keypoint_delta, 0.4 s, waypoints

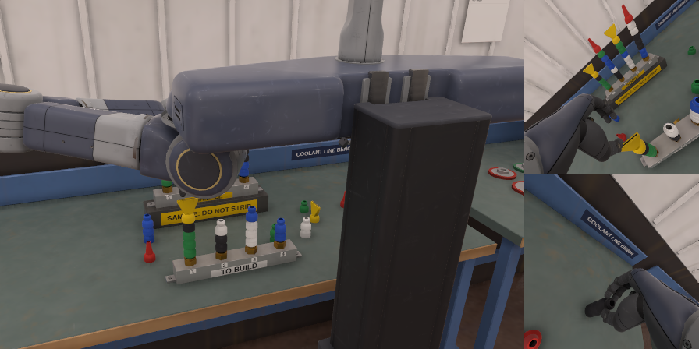R 354 627 1465, 10 99 9, -10 -8 99, 17, tips 15 28 124, 24 62 125, 6 59 126, -10 40 66, -22 39 60. L -180 465 994, -1 100 5, 27 6 -96, 37, tips 15 -21 124, 23 -73 125, 7 -73 125, -10 -41 62, -22 -40 56. Base. Camera 1555, 1 40 92, 100 -2 0

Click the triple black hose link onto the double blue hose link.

R499500501499500504500501495t500499500i500493500m500500499r500500500l500500500 L433541581476501496496499509t500501501i500500500m500500500r500500503l501501503 B500500500
